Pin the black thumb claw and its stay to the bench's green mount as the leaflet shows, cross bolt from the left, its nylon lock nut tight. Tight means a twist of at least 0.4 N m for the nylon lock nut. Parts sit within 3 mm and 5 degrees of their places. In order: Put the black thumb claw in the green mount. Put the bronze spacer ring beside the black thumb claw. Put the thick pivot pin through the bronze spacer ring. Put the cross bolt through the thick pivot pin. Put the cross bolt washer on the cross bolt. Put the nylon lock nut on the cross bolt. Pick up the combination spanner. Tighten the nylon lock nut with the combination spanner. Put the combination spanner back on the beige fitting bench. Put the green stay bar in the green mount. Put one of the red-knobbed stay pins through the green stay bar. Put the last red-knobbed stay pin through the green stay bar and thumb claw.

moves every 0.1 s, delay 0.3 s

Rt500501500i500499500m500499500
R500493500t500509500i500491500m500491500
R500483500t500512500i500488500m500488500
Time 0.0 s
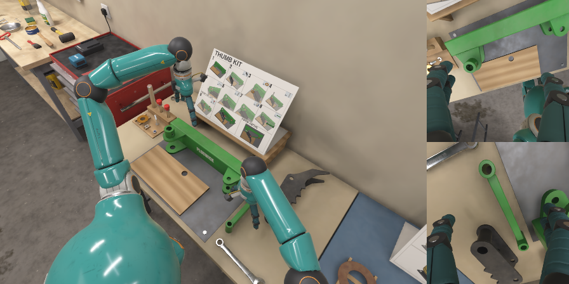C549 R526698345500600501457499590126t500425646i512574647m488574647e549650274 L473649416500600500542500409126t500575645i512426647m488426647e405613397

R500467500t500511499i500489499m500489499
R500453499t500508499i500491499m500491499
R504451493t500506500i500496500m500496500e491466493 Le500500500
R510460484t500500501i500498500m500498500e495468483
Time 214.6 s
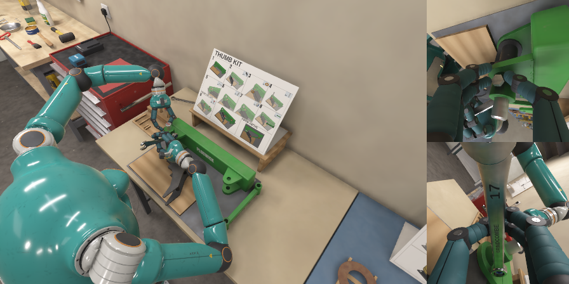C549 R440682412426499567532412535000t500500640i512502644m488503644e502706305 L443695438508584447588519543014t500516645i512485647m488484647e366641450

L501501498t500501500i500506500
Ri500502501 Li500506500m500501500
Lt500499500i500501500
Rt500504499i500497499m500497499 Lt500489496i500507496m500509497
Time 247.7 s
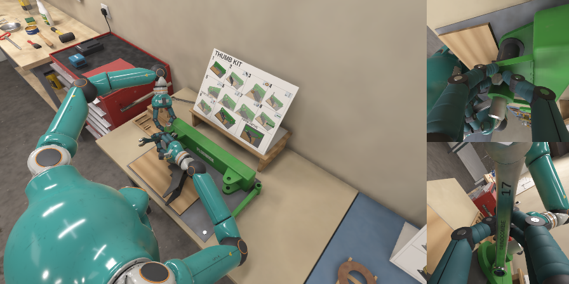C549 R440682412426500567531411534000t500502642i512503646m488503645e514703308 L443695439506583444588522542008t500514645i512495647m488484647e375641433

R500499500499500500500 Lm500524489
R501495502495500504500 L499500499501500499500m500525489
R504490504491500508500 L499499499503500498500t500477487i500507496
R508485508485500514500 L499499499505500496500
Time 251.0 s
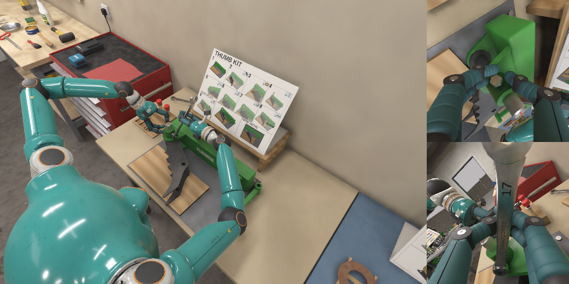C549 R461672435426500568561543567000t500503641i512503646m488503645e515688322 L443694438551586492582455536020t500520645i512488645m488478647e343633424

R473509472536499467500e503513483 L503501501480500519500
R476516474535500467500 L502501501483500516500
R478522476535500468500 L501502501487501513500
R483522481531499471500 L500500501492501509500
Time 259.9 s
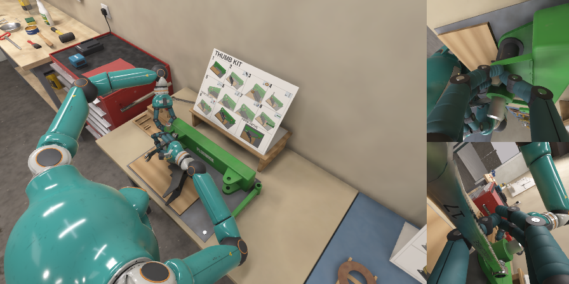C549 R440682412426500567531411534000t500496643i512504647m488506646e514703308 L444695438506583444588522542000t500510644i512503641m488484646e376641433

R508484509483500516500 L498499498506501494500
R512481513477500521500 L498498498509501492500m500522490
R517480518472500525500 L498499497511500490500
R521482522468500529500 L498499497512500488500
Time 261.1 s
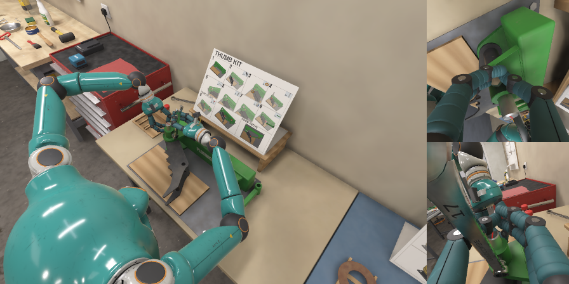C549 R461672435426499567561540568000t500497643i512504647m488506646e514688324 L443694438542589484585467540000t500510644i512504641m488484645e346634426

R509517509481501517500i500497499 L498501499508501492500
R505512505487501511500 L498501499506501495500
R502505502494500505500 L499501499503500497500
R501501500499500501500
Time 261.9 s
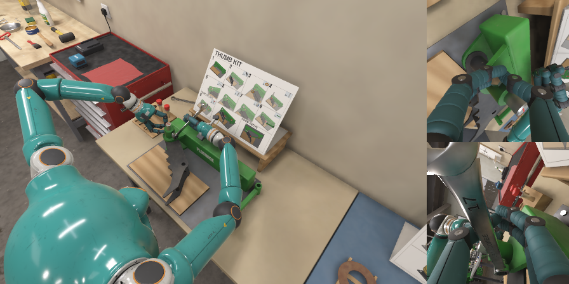C549 R469683443426500567530589533000t500497644i512504647m488506646e510685329 L443694438561579503575441529000t500510644i512504641m488484646e336632420

R498496499504500496500 Lt500491497i500502499m500508498
R497493497507500494500 Lt500501500i500499500m500499500
R495489495511500491500 L500500500500500500500t500501500i500498500m500498500
R492485491518500484500 L501500500497500503500t500502499i500497500m500497500
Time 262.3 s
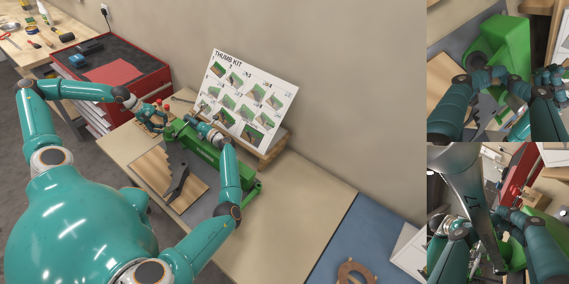C549 R468683443426500567532588535000t500497644i512504647m488506646e510686329 L443694438561579503576441529000t500510645i512504641m488484646e336632420

R487479486525500477500i500497499 L501499500493500507500t500502499i500496500m500497500
R482479480530500472500 L501499501489500511500t500506499i500485503m500494500
R477481476534499468500e512504485 L502500501485500514500t500507500i500483504m500496500e526502513
R474487473536499467500 L503500501482500517500t500505501i500485504m500500501
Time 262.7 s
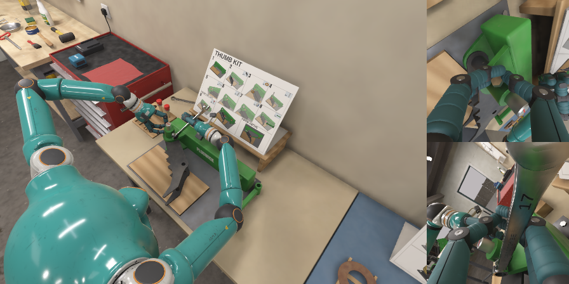C549 R465677440426500567548571552000t500497644i512505647m488506646e513687326 L443694438558581500577445531005t500514645i512502641m488481646e338633422

R474494472536499467500 L503500502481500518500i500491503m500503501
R473502471536500467500 L502501502480500519500i500495501
R473508472535500468500e502514484 L502500501481500519500i500497501m500502500
R475516474535499467500e499517484 L501501501483500516500
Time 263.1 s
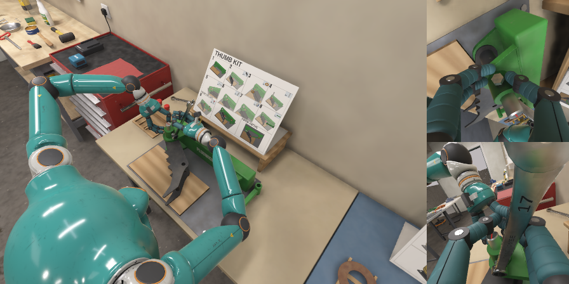C549 R455670429426500567567507574000t500497644i512505647m488506646e517691319 L443694438539590479587472541022t500520645i512485645m488478646e352635428

R478521477535499468500e495521484 L501501501487500513500
R482524481531499471500 L501502501491500509500i500499500
R487521486526499476500 L501500500495500505500
R493512493515499487500 L500500500
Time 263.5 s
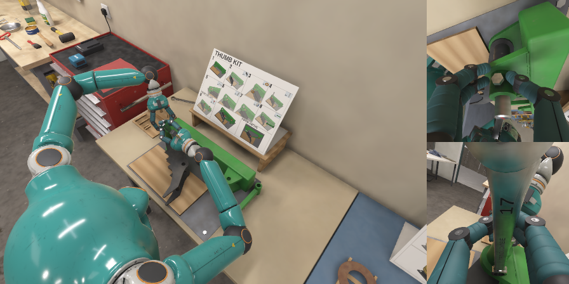C549 R444675417426500568553438558000t500497644i512504647m488506646e517698312 L443695438516588455590506544023t500521646i512481647m488480647e368639432

R497504498 L500500500500500501500
R500500500500500499500
L500501500
hold
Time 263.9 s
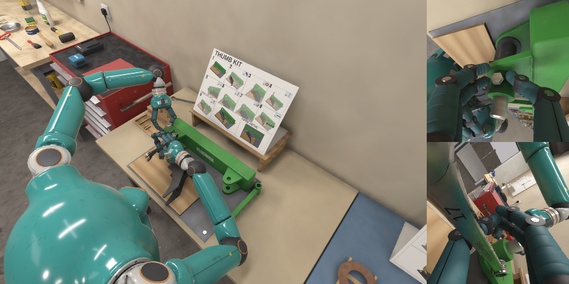C549 R440682412426499567531411533000t500497644i512504647m488506646e514704308 L443695438510585449589515543023t500521646i512481647m488480647e372639433

hold
hold
L500500501498500501500t500494500i500505500m500505500
L500500501496500503500
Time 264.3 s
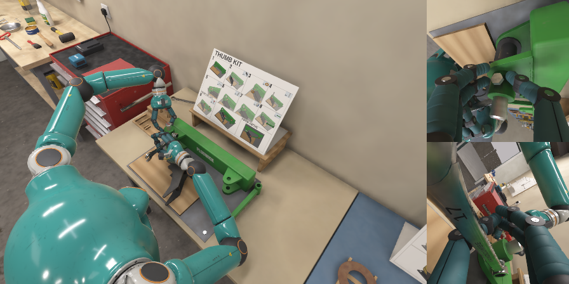C549 R440682412426500567531411534000t500497644i512504647m488506646e514703308 L443695438510585449589516543023t500521646i512481647m488480647e372639433

L500501500496500504500t500494500i500505500m500505500
L500501500497500503500t500494500i500505500m500506500
Lt500494500i500505500m500501500
Lt500498499i500505500
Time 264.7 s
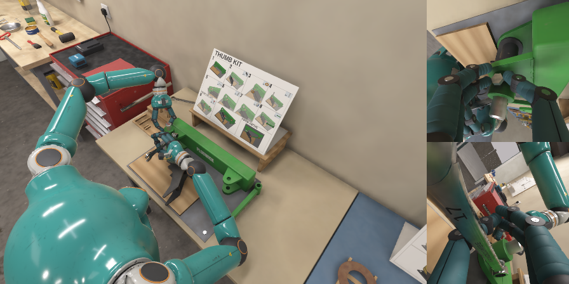C549 R440682412426500567531411534000t500497644i512504647m488506646e514703308 L443695438507583445588521543014t500516646i512485647m488484647e375640433

Li500505500
Li500505500m500501499
L500500499i500505500
Lt500493497i500503498m500506498
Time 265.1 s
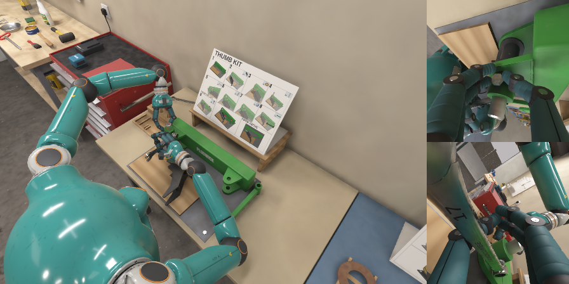C549 R440682412426500567531411534000t500497644i512504647m488506646e514703308 L443695438506583444588522543010t500515646i512491647m488484647e376641433

Lt500482492i500509495m500514495
Lt500474486i500515491m500521491
R500499500499500501500 Lt500474486i500515492m500522490
R501495502496500504500 L500499499501501499500i500510495m500523490
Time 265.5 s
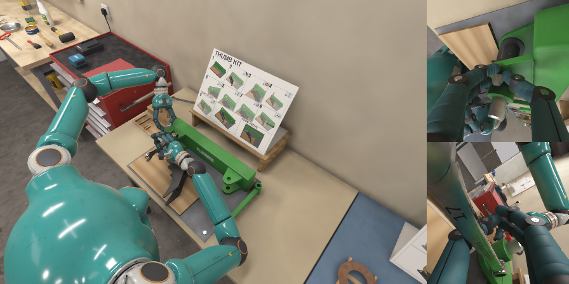C549 R440682412426500567531411534000t500497644i512504647m488506646e514703308 L443695438506583444588522543005t500513645i512497645m488485647e376641433

R504490504491500508500 L499499499502501498500i500507496
R507485508484500514500 L499499499505500495500m500524489
R511482512478500520500 L499499498508500493500
R516481516473500525500 L498499498510500490500
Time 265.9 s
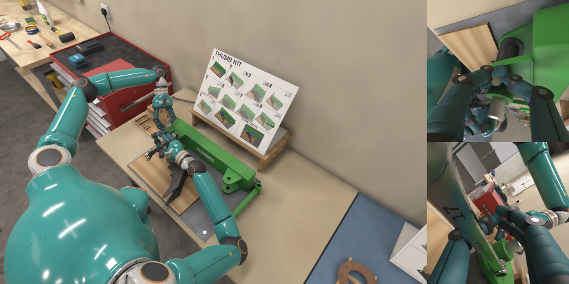C549 R440680413426500567536416540000t500497644i512504647m488506646e515702309 L443695438507583445588521542000t500511645i512505641m488485647e375641433

R520482520470500528500e506480514 L498499499512500489500
R523485525467500530500e504479516 L498499498514500487500
R526490528465500532500 L498499498515500485500
R527498529463500533500 L497500498516500484500
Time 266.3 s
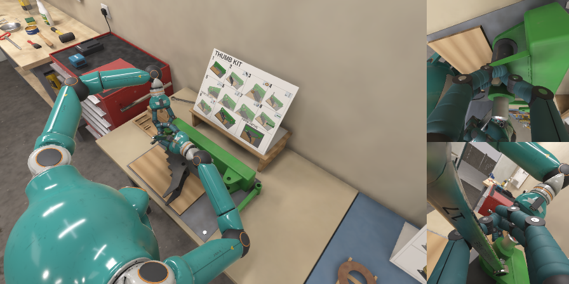C549 R447672420426499567560455566000t500497644i512504647m488506646e517695314 L443695438518589458590503544000t500511645i512505641m488485647e365638432

R527505528464500532500 L497500499516500484500
R525512527465501532500 L497500499516500484500
R523517524466501531500 L497501499516500485500
R519520520469500528500e492492513 L498501499515500486500
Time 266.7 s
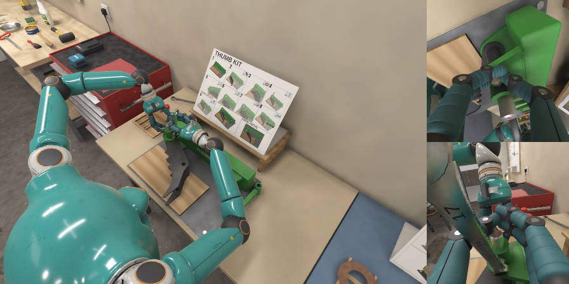C549 R458671432426500567564527572000t500497644i512504647m488506646e515689322 L443694438538590479587473541000t500511645i512505641m488485647e350635428

R515522516472501525500e492494512 L498500499513500487500
R510519511479501519500e493497508 L498500500510500490500
R506514507486500513500 L499500500507499493500
R503507503493500507500
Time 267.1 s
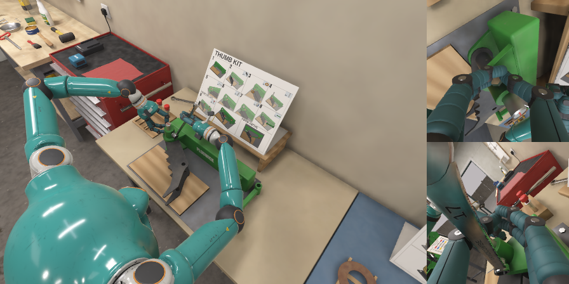C549 R467679441426500567541579545000t500497644i512504647m488506646e511686328 L443694438556583497579448532000t500511645i512505641m488485647e339633422

R501502501 L499500500501500499500t500479489i500504497m500523490
Lt500483492i500501499m500519492
R500500500500500499500 Lt500480490i500503498m500521491
Lt500481490m500520491
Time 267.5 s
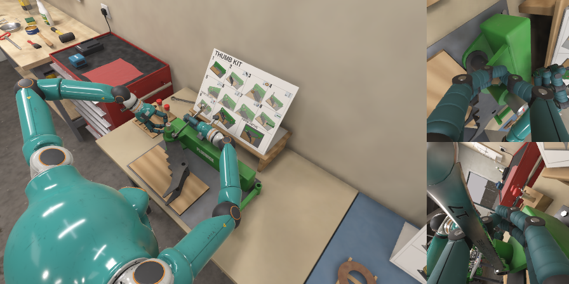C549 R469683443426499567530589534000t500497644i512504647m488506646e509686329 L443694437561580503576441529000t500511645i512505641m488485647e336632420

Lt500487494i500499501m500516494
R499500500 Lt500492497m500509497
R499498499502500498500 Lt500498499i500499500m500502499
R498496498505500496500 Lt500501500m500499500
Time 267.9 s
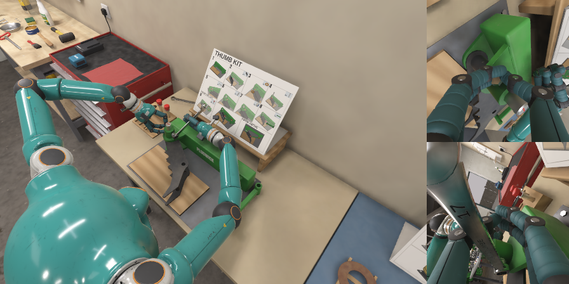C549 R469683443426500567530589534000t500497644i512504647m488506646e509685329 L443694437561580503576441529000t500511645i512504641m488485647e336632420

R497493497508500493500 Lt500501499i500498499m500498500
R495489495511500489500 L500500501500500501500t500502499i500497500m500497500
R491482490519500482500 L500499500497500504500t500504499i500492501m500495500
R486479485526500476500 L501499500492500507500t500506500i500484504m500495500
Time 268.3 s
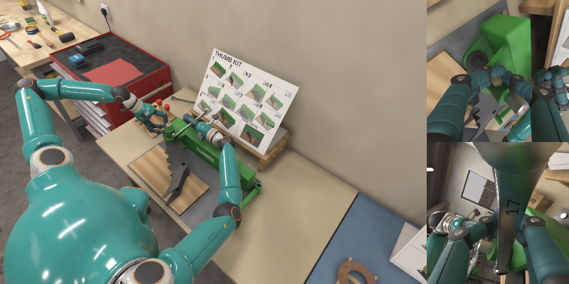C549 R468682443426500567535585540000t500497644i512505648m488506646e510686329 L443694438561580503576441529005t500514646i512503641m488483647e336632420

R481479480532500471500 L502500502487500511500i500484504m500498500
R477482476534499468500e511506485 L502501502484500515500i500487504m500501500e528503514
R474489473535499467500e511507484 L502500502482500517500i500492502m500502500
R473496471536499468500e507511483 L502499502481500519500
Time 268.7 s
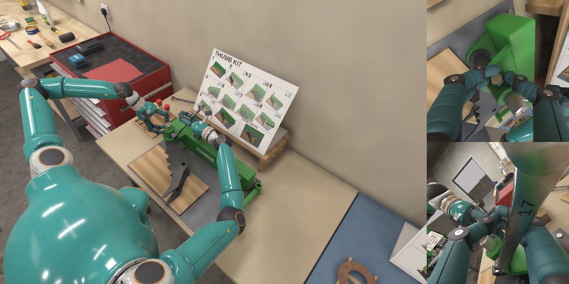C549 R462673436426500568559548565000t500497644i512505648m488506646e514688324 L443694438552585493581453535019t500520645i512489644m488478647e341633423

R473503471536499468500 L502501501480500519500
R474509472536499467500 L503501501481500518500
R476518474535500467500 L502502501484501516500
R478522478534500469500 L501501501488501512500
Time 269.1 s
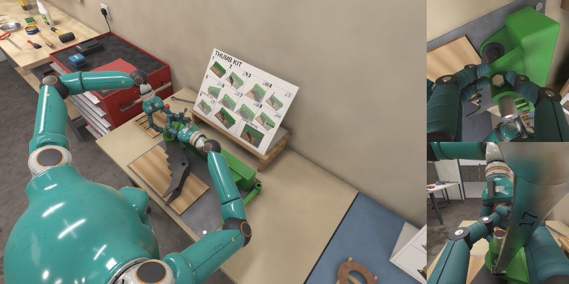C549 R450670424426500567565475572000t500497644i512504647m488506646e517692317 L443694438528590467589488544023t500521645i512481646m488480647e358636430

R483523482530499472500 L500501500492500508500
R487520488524499478500e494515490 L500500500496500505500
R494510495512499488500e498506495 L500500500498500502500
R498504498e500501499
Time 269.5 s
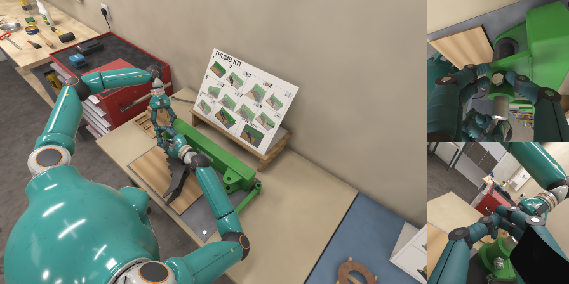C549 R441680413426500568540419543000t500497644i512504647m488506646e515702309 L443695438511586449589514543023t500521645i512481646m488480647e371639433

R500500500e500499500
R500500500500500500500e500499500
Re500499500
hold
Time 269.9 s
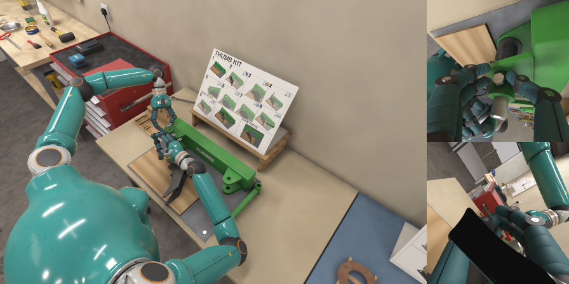C549 R440682412426500567531411534000t500497644i512504647m488506646e514703308 L443695438509585448589516543023t500521645i512481646m488480647e372640433

hold
L500499500505500495500
L500499500510499490500
L498499500516499484500
L498500499520500481500
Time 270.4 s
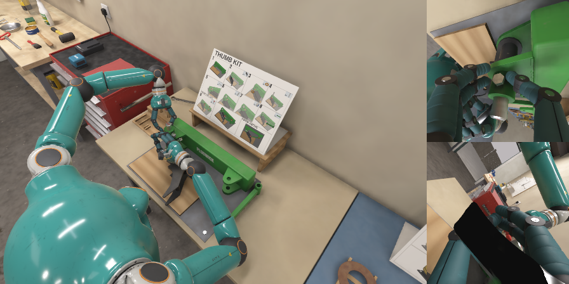C549 R440682412426500567531411533000t500497644i512504647m488506646e514703308 L443695438510585449589515543023t500521645i512481646m488480647e370639433

L499498499518500483500
L499499499513500488500
L500499500506500494500
L500500500502500498500
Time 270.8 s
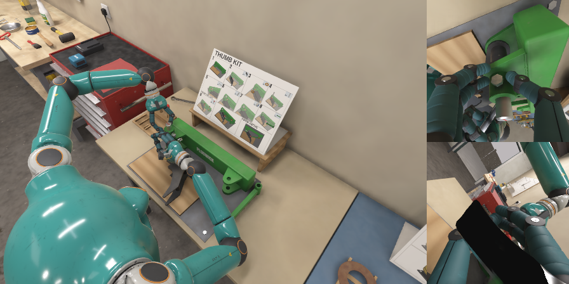C549 R439682412426500567531411533000t500497644i512504647m488506646e514703308 L443695438531590471589483543023t500521645i512481646m488480647e354636429

hold
hold
hold
hold
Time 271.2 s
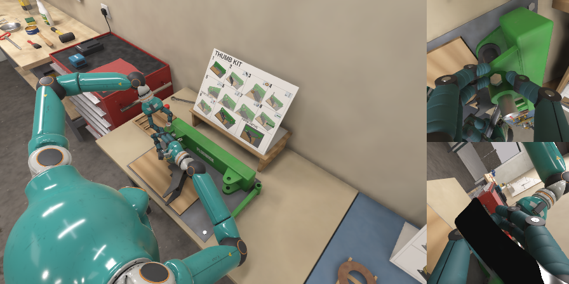C549 R440682412426500567531411534000t500497644i512504647m488506646e514703308 L444694438539590479587472541023t500521645i512481646m488480647e350635427

Lt500495500i500504500m500505500
hold
Lm500506499
Lt500495500i500504500m500501499
Li500504500
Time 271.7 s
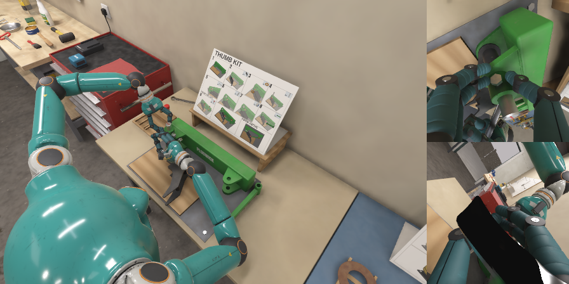C549 R440682412426500567531411533000t500497644i512504647m488506646e514703308 L443694438539590479587472541017t500517645i512484646m488483647e350635427

Lt500496500i500504500
Lt500501500i500504500
Lt500501500i500504500m500500501
Li500504500
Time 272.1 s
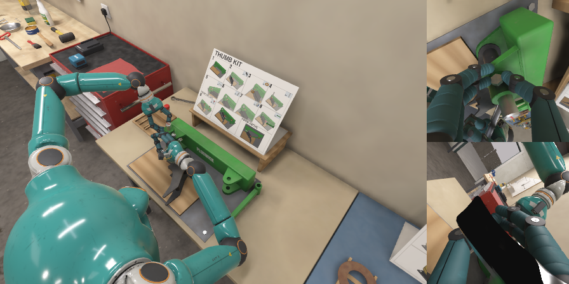C549 R440682412426500567531411533000t500497644i512504647m488506646e514703308 L443694438539590479587472541011t500513646i512488646m488483646e350635427

Li500504500
Li500504500m500500499
Lt500495498i500502499m500506498
Lt500485493i500509495m500514495
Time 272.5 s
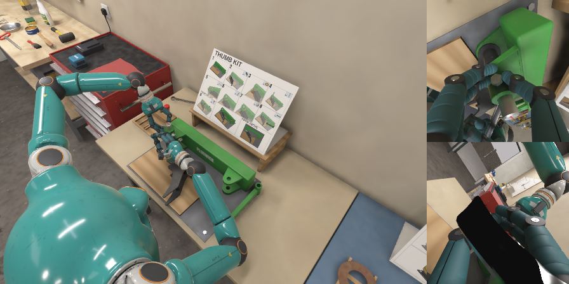C549 R440682412426500567531411533000t500497644i512504647m488506646e514703308 L443694438539590479587472541010t500514646i512492646m488483647e350635428

Lt500476488i500515492m500520492
Lt500476486i500516491m500522490
Lt500479488i500511494m500524489
Lt500479488m500525489
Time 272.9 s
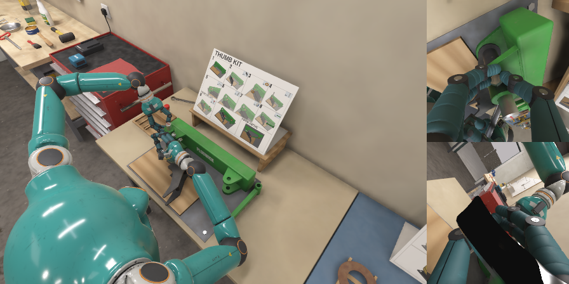C549 R440682412426500567531411533000t500497644i512504647m488506646e514703308 L443694438539590479587472541000t500509644i512501643m488483647e350635428

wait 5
R502496502495500504500
R504491505490500509500 L499500500501500499500
R508486509484500515500 L499500500502500498500
R511482512478500520500 L499500500503499497500
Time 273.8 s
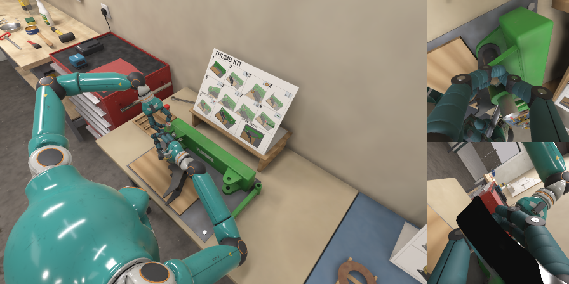C549 R440682412426500567531412534000t500497644i512504647m488506646e514703308 L444694438539590479587472541000t500509644i512503641m488483647e350635428

R515480517473500524500 L499500500504499496500
R519482521470500528500e506480515 L499500500505500495500
R523486525467500531500e504481516 L499500500506500494500
R527491528464501532500e500483516 L499500500506500494500t500480489m500526488
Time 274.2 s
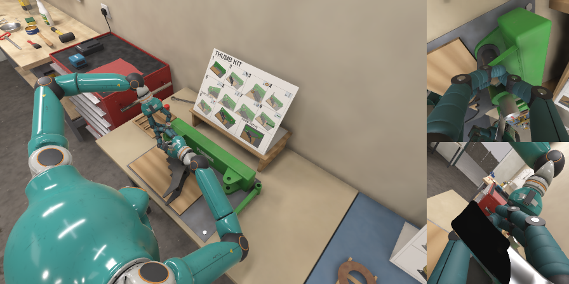C549 R444675416426500567551435556000t500497644i512504647m488506646e516697313 L443694438542589483586468540000t500509644i512503641m488483647e347634426

R526498529464501532500e496486516 L499500500506500494500
R527504529464501533500e494488516 L499500500507500494500
R525512527465500533500e492491516 L499501501507500494500
R522517524467501531500 L498501501506500493500
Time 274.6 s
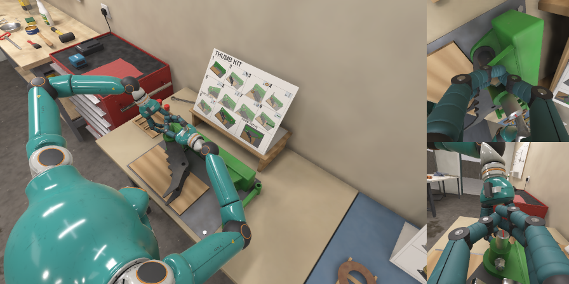C549 R454670428426500567567498574000t500497644i512504647m488506646e516690320 L443694438549587490583457537000t500509644i512503641m488483647e343633424

R518520520469501528500 L498501500506500494500
R515521516473501525500 L499501501505500495500
R512520512479501519500t500502500i500497499 L499501501504500496500
R506515507485500513500t500501500
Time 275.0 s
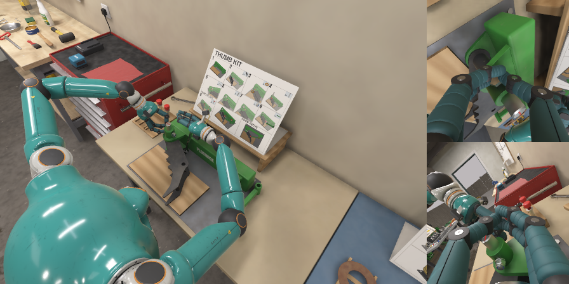C549 R465676439426500567551565557000t500497644i512504647m488506646e512687327 L443694438557582499578446532000t500509644i512503641m488484647e338633421

R503507504492500507500 L499501501501499499500
Rt500499500i500498499
R499500500t500499500
Rt500501500i500497499
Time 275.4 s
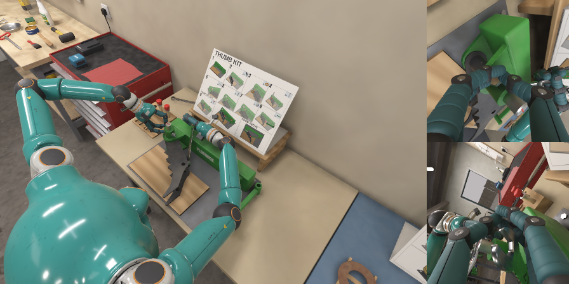C549 R469683443426500567531589534000t500497644i512504648m488507647e509686329 L443694438561579503575441529000t500509644i512503641m488484647e336632420

Ri500497498
hold
Ri500498499
R500500501
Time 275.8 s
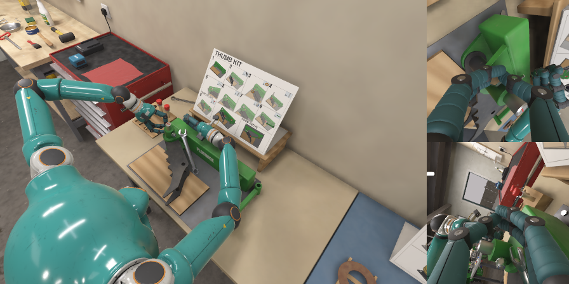C549 R468683443426500567530589533000t500497644i512504648m488506647e509686329 L443694438561579503575441529000t500509644i512503641m488484647e336632420

hold
Rt500500499
Lt500481490m500526487
hold
Rt500501500i500497499m500498499
R501499499t500500501i500499499m500500499
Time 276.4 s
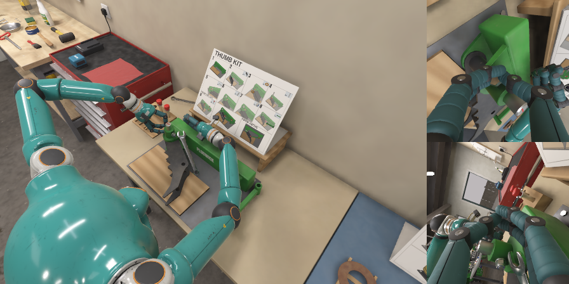C549 R469683443426500567530589533000t500497644i512505647m488506647e509686329 L443694438561579503575441529000t500509644i512503641m488484647e336632420

R503496496t500493501i500506500m500505500
R507492491500500499500t500485501i500513500m500511501
R510488484500500497500t500484501i500514500m500512501
R514488476501500492500e529491477
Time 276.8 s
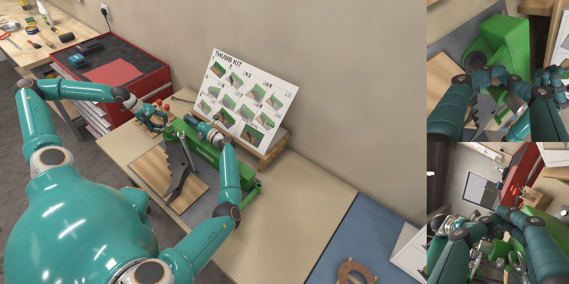C549 R469682442426500567530589533000t500496644i512505647m488507646e510686329 L443694438561579503575441529000t500509644i512503641m488484646e336632420

R516492468502500486500t500495501m500505500e536485470
R518494462502499481500i500503499
R519496458502498478500t500499500
R519497457502496476500
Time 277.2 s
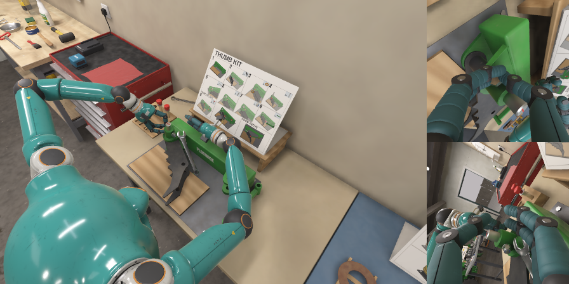C549 R475678432427508568541584535021t500480645i512519647m488519647e522682319 L443694438561579503575441529000t500509644i512503641m488484646e336632420

R518499457501495475500
R516506459501494475500
R513515462501493475500
R510523465500492475500
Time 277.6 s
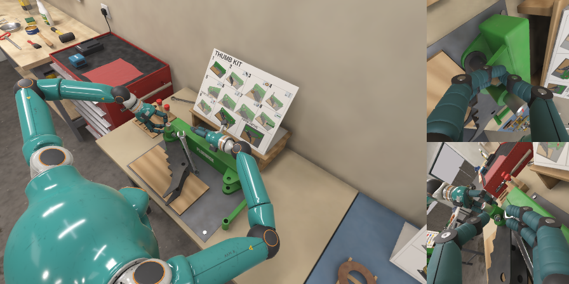C549 R483677413431531565566564539024t500479645i512520646m488520647e536671303 L443694438561579503575440529000t500509644i512503641m488484646e336632420

R508528467500490475500e509482479
R506531470500490476500
R504531475499490479500
R499528485499492484500
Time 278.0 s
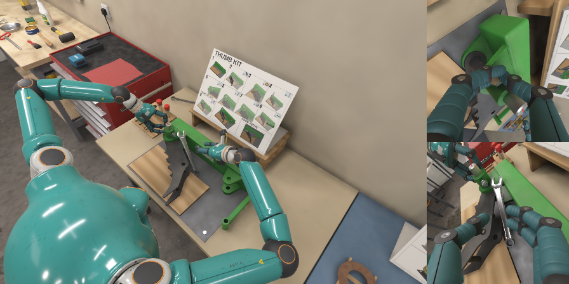C549 R488687397441555559580534549024t500479645i512520646m488520647e542662291 L443694438561579503575440529000t500509644i512504641m488484646e336632420

R494525496499495490500
R490521505
R488519511499499499500
R489517512
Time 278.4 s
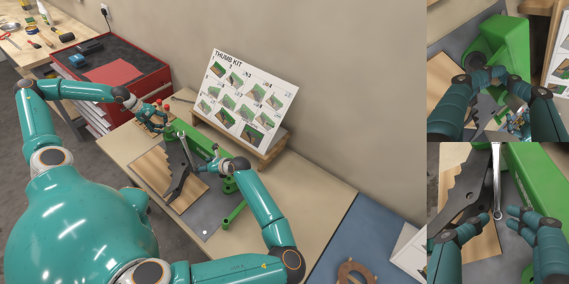C549 R488700390450569552580515558024t500479645i512520646m488520647e543661289 L443694438561579503575441529000t500509644i512504641m488484646e336632420

R491511510
R495507506
R498503502
hold
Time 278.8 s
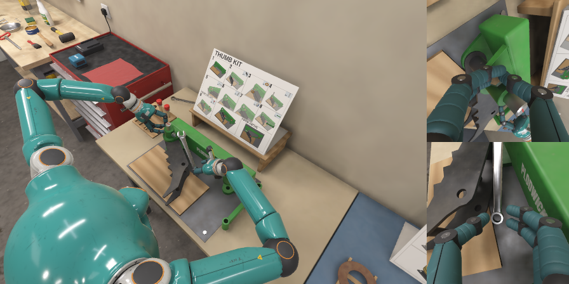C549 R484707394450570551580514558024t500479645i512520646m488520647e540665295 L443694438561579503575441529000t500509644i512504641m488484646e336632420

Lm500527487
hold
R499501502500500499500
R497503503501501499500
R494506506501501498500
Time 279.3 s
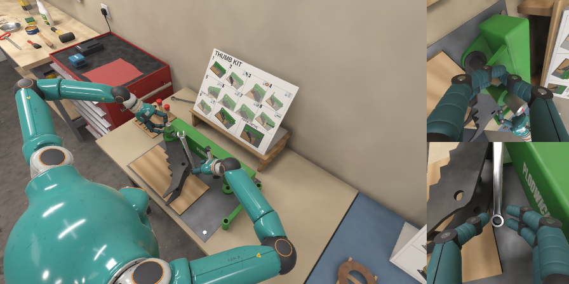C549 R483708395450570551580514558024t500479645i512520646m488520647e540665295 L443694438561579503575441529000t500509644i512504641m488484646e336632420

R492510508501502497500
R491511509501502497500
R491511508501501498500
R494509507501501499500
